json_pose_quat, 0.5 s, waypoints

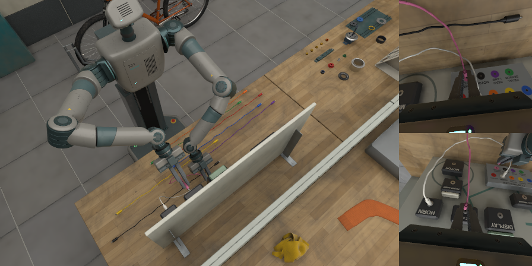R 742 -193 1189, 71 0 -70, 0 100 1, 12. L 742 -37 905, 71 0 -71, 0 100 0, 12. Base. Camera 1098 -351 2341, -39 28 -88, 62 79 -3
{"right": {"position": [0.742, -0.193, 1.189], "rotation": [0.386, 0.002, 0.922, 0.002], "gripper": 0.012}, "left": {"position": [0.742, -0.037, 0.905], "rotation": [0.381, 0.001, 0.924, -0.001], "gripper": 0.012}, "base": [0.000, 0.000, 0.000]}

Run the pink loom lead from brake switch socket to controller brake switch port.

{"right": {"position": [0.743, -0.192, 1.190], "gripper": 0.000}, "left": {"position": [0.742, -0.034, 0.905], "gripper": 0.000}}
